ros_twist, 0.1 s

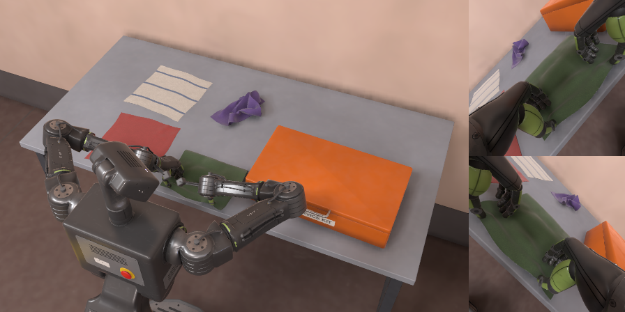R 422 -65 15, 0 2 -100, 98 21 0, 29, tips 15 24 124, 21 67 126, 4 68 125, -13 69 122, -27 71 109. L 433 106 15, -1 -4 -100, -95 30 0, 30, tips 15 -23 125, 21 -69 125, 4 -68 125, -12 -68 122, -28 -70 109. Base. Camera -629 -660 1562, 61 29 -74, 41 -91 -2

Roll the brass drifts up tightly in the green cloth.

right_twist: {linear: {x: 0.014, y: 0.004, z: 0.000}, angular: {x: 0.00, y: 0.00, z: 0.00}}
right_gripper: {position: 0.021}
right_thumb: {thumb_x: -0.005, thumb_y: 0.018, thumb_z: 0.000}
right_index: {index_x: 0.000, index_y: -0.021, index_z: 0.000}
right_middle: {middle_x: 0.000, middle_y: -0.020, middle_z: 0.000}
right_ring: {ring_x: 0.000, ring_y: -0.019, ring_z: 0.000}
right_little: {little_x: 0.000, little_y: -0.019, little_z: 0.000}
left_twist: {linear: {x: 0.011, y: -0.001, z: 0.000}, angular: {x: 0.00, y: 0.00, z: 0.00}}
left_gripper: {position: 0.022}
left_thumb: {thumb_x: 0.000, thumb_y: 0.000, thumb_z: 0.000}
left_index: {index_x: 0.000, index_y: 0.015, index_z: 0.000}
left_middle: {middle_x: 0.000, middle_y: 0.019, middle_z: 0.000}
left_ring: {ring_x: 0.000, ring_y: 0.019, ring_z: 0.000}
left_little: {little_x: 0.000, little_y: 0.018, little_z: 0.000}
cmd_vel: {linear: {x: 0.000, y: 0.000}, angular: {z: 0.00}}
